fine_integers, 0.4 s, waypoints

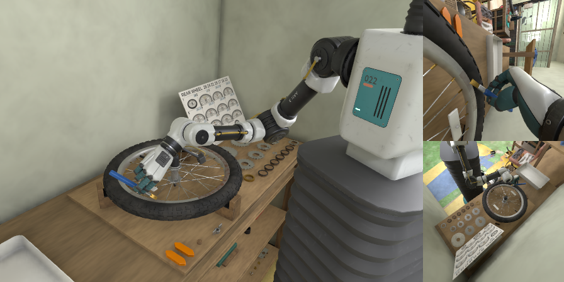R 499 -375 932, 58 -35 -74, 51 86 0, 9, tips 15 33 125, 24 56 126, 5 57 125, -10 43 56, -22 42 51. Base. Camera 645 387 1477, -40 -80 -45, -90 43 4
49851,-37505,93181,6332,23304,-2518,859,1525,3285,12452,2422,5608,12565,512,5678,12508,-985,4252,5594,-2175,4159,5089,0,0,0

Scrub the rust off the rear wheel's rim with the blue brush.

45304,-33565,92781,2780,23916,-1029,0,1800,5390,11742,2122,4544,12158,500,4739,12050,-994,4259,5584,-2098,4082,5161,0,0,-4
